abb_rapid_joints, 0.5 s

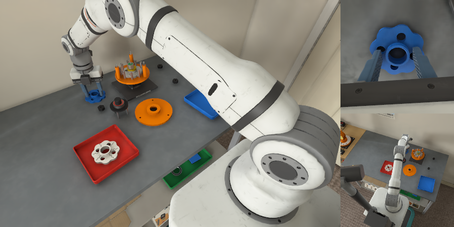R joints -13 63 61 0 56 41, 742 163 20, 0 0 -100, -47 -88 0, 49. Torso joints 481. Base. Camera 44 282 541, 55 -43 -72, -61 -80 0
MoveAbsJ [-13.5,62.9,61.2,-0.1,55.9,41.5], vmax, fine, tool0;
g_MoveTo 48.8;
Set_torso [481.4];
Set_base [0.0,0.0,0.0];

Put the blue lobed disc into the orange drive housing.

MoveAbsJ [-13.4,63.0,61.1,-0.1,55.9,41.4], vmax, fine, tool0;
g_MoveTo 25.8;
Set_base [0.1,0.0,0.0];
